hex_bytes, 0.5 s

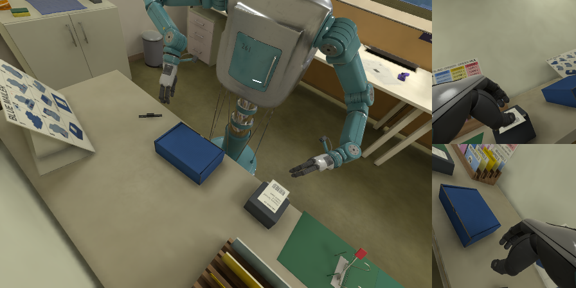R -118 560 691, 0 100 0, -28 0 -96, 36, tips 15 21 124, 21 72 125, 4 72 126. L 381 590 388, -74 67 -9, 51 64 57, 24, tips 15 -28 124, 21 -66 125, 4 -67 125. Base. Camera 728, 11 77 63, 99 -15 0

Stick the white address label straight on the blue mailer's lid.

800800800800800800A0B8008008008008008008008008006EA953A0BAF18FC9B8CE27F082B8128007E5810800812808800800800
